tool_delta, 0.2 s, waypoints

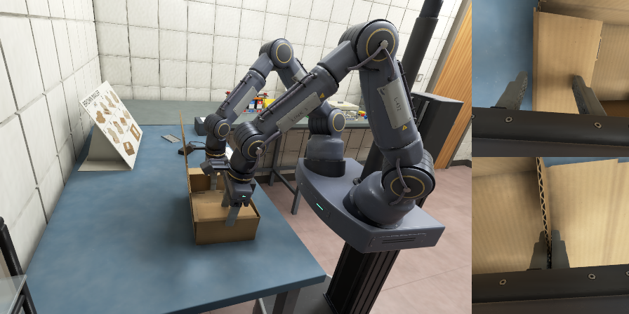R -33 486 785, 0 100 0, -23 0 97, 3. L 22 426 563, -14 98 11, -21 -13 97, 59. Base. Camera 516, 4 42 91, 99 -10 0

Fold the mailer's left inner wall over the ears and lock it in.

R500500511500500500502 L500500501500500500499 B500500500
